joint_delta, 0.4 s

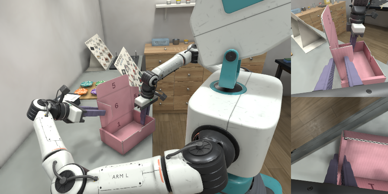R joints 103 32 -106 107 -92 76 -98, 468 -112 28, 18 0 -98, 11 99 2, 9. L joints 74 35 -56 64 -55 84 -69, 558 88 174, -9 -87 -48, -99 11 -1, 28. Torso joints 299. Base. Camera -23 554 625, 51 -72 -48, -83 -56 -4

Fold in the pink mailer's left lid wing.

R499489497493504508493491 L501474495494493480509499 B500500500
